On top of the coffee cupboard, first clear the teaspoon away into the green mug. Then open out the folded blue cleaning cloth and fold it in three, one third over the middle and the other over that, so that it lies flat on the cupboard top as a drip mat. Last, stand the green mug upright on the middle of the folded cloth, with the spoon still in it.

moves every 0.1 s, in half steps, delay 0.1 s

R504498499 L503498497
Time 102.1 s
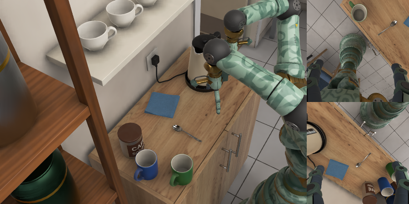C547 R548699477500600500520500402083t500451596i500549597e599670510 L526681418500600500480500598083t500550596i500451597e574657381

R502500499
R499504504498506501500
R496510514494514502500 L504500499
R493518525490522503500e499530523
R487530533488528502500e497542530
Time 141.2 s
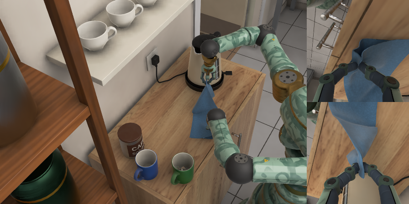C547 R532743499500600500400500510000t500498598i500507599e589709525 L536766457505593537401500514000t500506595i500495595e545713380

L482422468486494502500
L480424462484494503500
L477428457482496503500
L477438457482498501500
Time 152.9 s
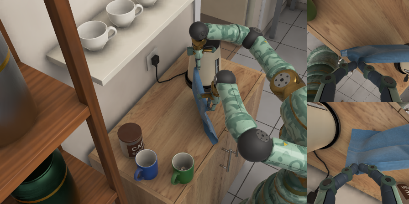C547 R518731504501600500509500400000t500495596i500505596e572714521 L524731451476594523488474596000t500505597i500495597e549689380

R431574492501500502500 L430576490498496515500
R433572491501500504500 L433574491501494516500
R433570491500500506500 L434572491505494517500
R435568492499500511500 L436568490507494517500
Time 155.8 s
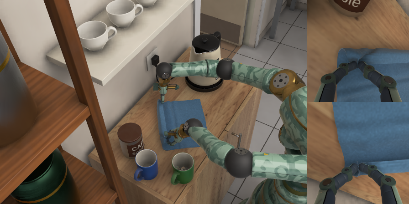C547 R487770502491600499508500400000t500495596i500505596e553733506 L493770449447580528500467594000t500505597i500495597e545714385

R561520502501500481500 L564520504475510493500
R555528502501500481500 L556528504477508494500e503514518
R547532503502500485500 L547532504482506497500e503528516
R532526501501500489500 L532526503489504499500e502530508
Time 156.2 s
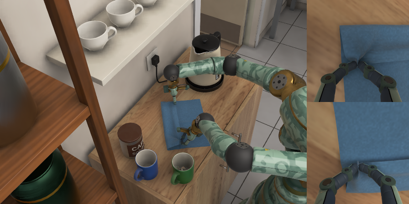C547 R499775503506600500508500400000t500495596i500505596e559733511 L506775450453587516505484599000t500505597i500495597e546712388

R517518501 L516518499496502499500
L508510498
R504502499
hold
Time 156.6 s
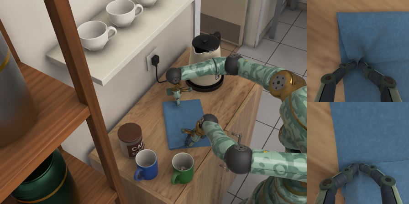C547 R502779503509600500508500400000t500495596i500505596e561733513 L509779450454588514507488599000t500505597i500495597e546716389

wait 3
L501498498
L499500498
hold
hold
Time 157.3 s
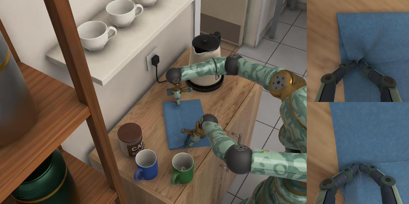C547 R502779503509600500508500400000t500495596i500505596e561733513 L508779450454588514507488599000t500505597i500495597e546716389

R502498499 L503498495t500491496i500510495
R501498504t500509495i500487493 L502498493t500495497i500506496
Rt500498498i500499498 L502498493t500503499i500498499
R503498503t500491500i500508501 L502498493t500508499i500492500
R504498505t500490500i500509501 L504498493t500508500i500491501
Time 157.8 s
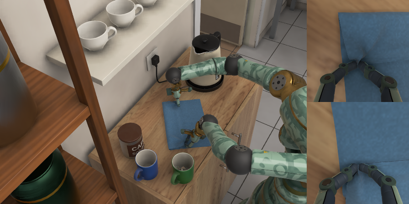C547 R502779504509600500508500400001t500494596i500506595e561733513 L508779450454588514507487599002t500508596i500494596e546716388

R504494505t500492501i500510501 L504496493t500507500
R505480503t500497500i500508501 L507482496t500503500i500494501
R513466500i500504500 L512468498498500501500i500495501
R536466502501500504500i500499500 L534464502496494501500t500499500i500498500
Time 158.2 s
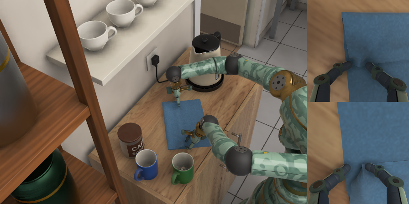C547 R502776505509600500508500400020t500485596i500516597e562732514 L509777449454588514507488599018t500515596i500486597e546713387

R560474505500498506500 L560472505492488500500
R577490506498498509500 L580490507489484499500i500501500
R585506506498498509500 L584508508487482500500e506522527
R576510504500498508500 L575512507488484502500e506538527
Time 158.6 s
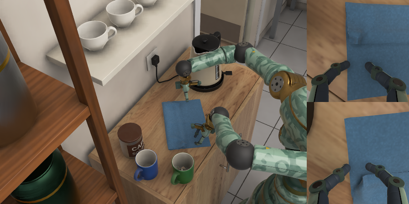C547 R513773506505600500509500400018t500485596i500514597e573721521 L520772450453588506499493600018t500514596i500485597e546710390

R559508501500498506500e531428505 L557510504492488500500e506536521
R534504500 L532504501496494499500e504522513
L512500498
hold
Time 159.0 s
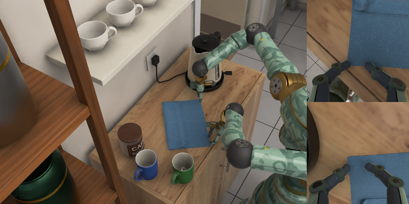C547 R526775507500600500510500401018t500485596i500514597e580705524 L532775451453588495490500599017t500514596i500486597e547716393

L502498499
L502500499
R501510496 L498510499500498500500e502520499
R500520494 L495520497e503538497
R500522494 L498522499
